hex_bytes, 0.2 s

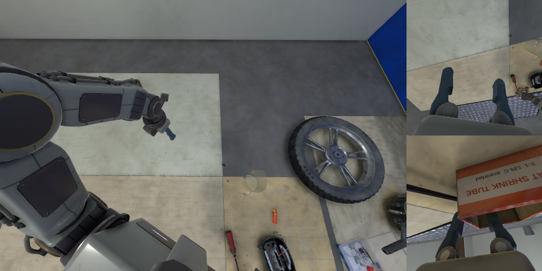R 201 991 -462, -22 81 -55, 93 0 -37, 36. L -149 524 221, 0 100 0, 86 0 -50, 72. Base. Camera 1027, 0 93 36, 100 0 0

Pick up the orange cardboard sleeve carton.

7F97FF8028057F37FFFE7800800800800800800000800800800
